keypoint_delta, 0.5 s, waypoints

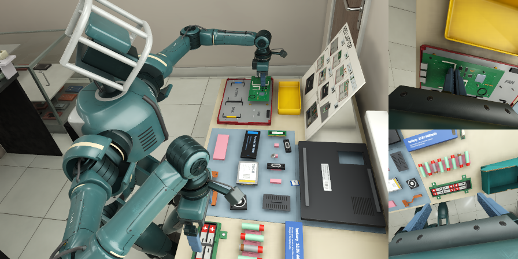R -74 612 390, -1 100 0, -21 0 -98, 110. L 187 821 1199, -1 100 0, -22 0 -98, 2. Base. Camera 866, -10 66 75, 99 15 0

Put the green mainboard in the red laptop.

R499500500502501500502501500 L500505500501500504499500495
